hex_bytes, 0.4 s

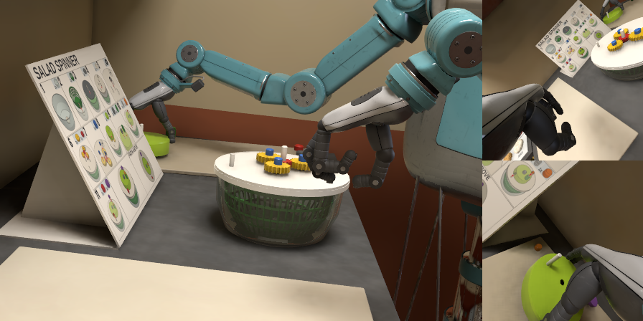R -192 358 1507, -1 100 0, -97 -1 -23, 96, tips 15 -21 118, 22 113 120, 4 113 123. L 151 226 800, 0 100 0, 97 0 -23, 10, tips 18 -29 107, 18 -65 108, 7 -44 74. Base. Camera 402, 3 25 97, 99 -11 0

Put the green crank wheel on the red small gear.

8637DE4807FE7FE7E6000800800800800800800800800800800800800800800800E5D800800800800800800800800800800800800
